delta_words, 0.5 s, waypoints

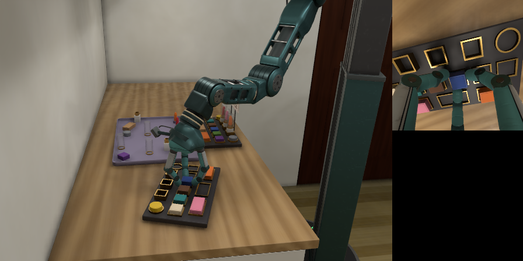R -19 475 831, 0 100 0, 80 0 60, 32, tips 0 -25 152, 21 12 152, -21 12 152. Base. Camera 510, 1 37 93, 100 -2 0

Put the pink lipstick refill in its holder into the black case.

R up 9 away 1 cw 1 open 5t500499500i503502500m497502500 B500500500
